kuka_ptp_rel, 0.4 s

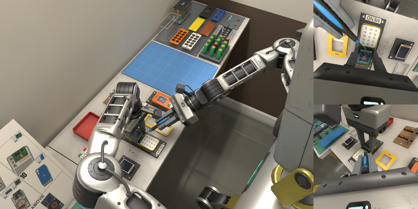R joints 88 57 -103 126 -120 23 24, 426 -52 71, 41 73 -55, 87 -49 -1, 16. L joints 100 9 -110 72 114 -79 68, 471 12 33, -15 -3 -99, -18 98 0, 41. Torso joints 304. Base. Camera 160 307 759, 38 -48 -79, -76 -65 3

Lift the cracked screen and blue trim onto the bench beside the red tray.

R: GRIP(0.0)
L: PTP_REL {A1 -0.05, A2 0.02, A3 0.33, A4 -0.15, A5 0.35, A6 -0.43, A7 -0.49}
